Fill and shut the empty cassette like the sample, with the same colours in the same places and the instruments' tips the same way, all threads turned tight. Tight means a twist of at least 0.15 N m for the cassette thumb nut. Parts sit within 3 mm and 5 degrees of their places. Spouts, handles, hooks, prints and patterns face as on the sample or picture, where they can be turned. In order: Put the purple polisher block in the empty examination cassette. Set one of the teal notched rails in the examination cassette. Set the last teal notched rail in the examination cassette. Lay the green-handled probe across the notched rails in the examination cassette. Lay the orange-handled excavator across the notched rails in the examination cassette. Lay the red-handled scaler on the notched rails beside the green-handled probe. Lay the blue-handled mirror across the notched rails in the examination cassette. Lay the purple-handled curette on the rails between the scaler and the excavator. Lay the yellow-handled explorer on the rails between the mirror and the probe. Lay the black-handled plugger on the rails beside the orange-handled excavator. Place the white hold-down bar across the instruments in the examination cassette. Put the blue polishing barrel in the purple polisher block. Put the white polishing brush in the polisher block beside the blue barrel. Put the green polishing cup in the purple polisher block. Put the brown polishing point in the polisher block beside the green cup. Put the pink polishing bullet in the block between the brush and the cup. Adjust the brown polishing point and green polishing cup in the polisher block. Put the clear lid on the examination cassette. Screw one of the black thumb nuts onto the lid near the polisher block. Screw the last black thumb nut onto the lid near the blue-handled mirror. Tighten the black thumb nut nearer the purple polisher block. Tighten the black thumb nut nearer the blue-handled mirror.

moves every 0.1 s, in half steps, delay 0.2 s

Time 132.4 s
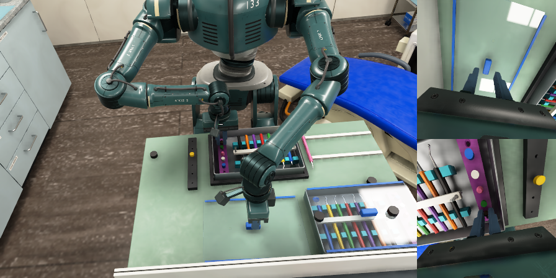C546 R495692429500600504400500499010e421625424 L516686352500600500499500600034e564613406

R500500500497500500500
R500500500497500500500
hold
hold
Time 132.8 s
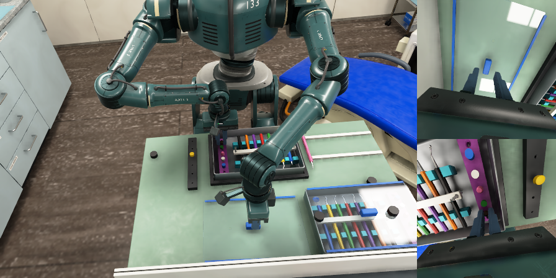C546 R495692430500600502400500499010e421625424 L516686352500600500499500600034e564613406

R500500500500500500510
R500500500498500499503
hold
hold
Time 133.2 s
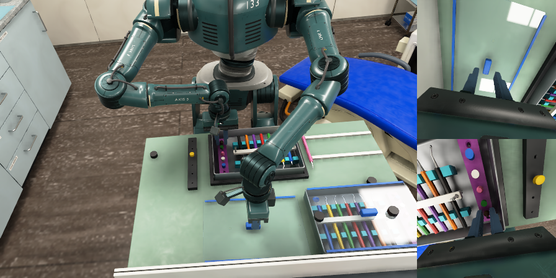C546 R495692429500600501400500499019e421625424 L516686352500600500499500600034e564613406

hold
hold
R500500500502500501506
hold
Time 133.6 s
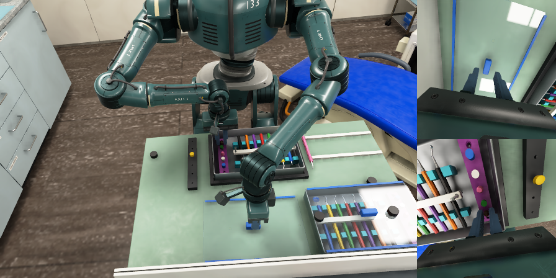C546 R495692430500600500400500499013e421625424 L516686352500600500499500600034e564613406

R500500500500500500500
hold
R500494500
R500484500
R500476500
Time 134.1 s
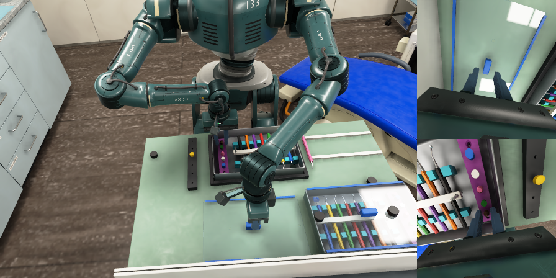C546 R495692430500600501400500499019e421625424 L516686352500600500499500600034e564613406

R500474500
R500480500
hold
hold
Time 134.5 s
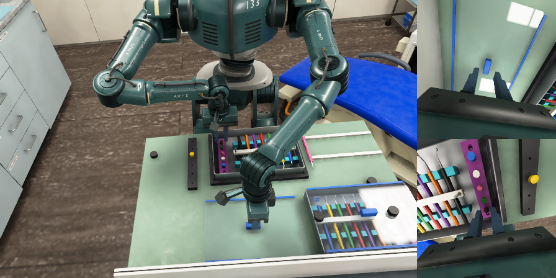C546 R495687430500600501400500499019e421623423 L516686352500600500499500600034e564613406

hold
R500500487500500500503
R501498476
R502496468
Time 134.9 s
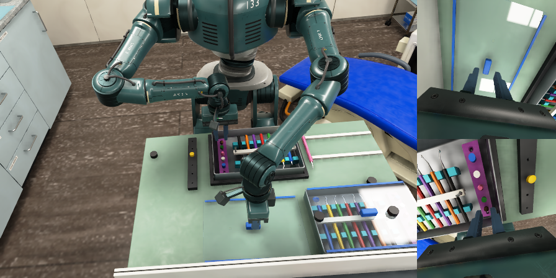C546 R495686429500600501400500499019e421622423 L516686352500600500499500600034e564613406

R502498471
R501498483
hold
hold
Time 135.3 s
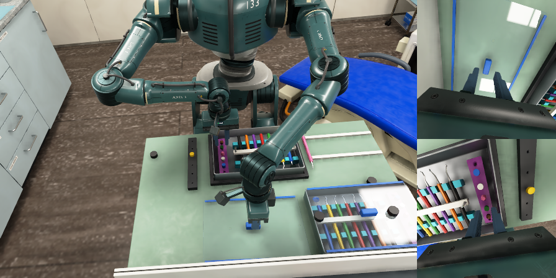C546 R495686423500600501400500499022e421621423 L516686352500600500499500600034e564613406

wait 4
R500508500
R500514500
R500520500
R500522500
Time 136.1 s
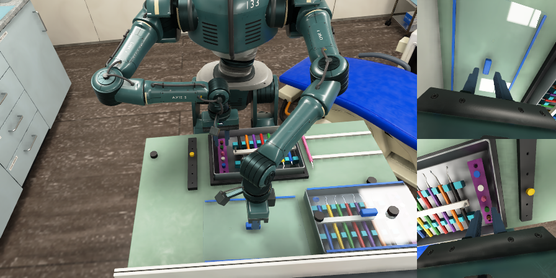C546 R495686423500600501400500499022e421621423 L516686352500600500499500600034e564613406

R500520500
R500516500
hold
R500502500500500500491
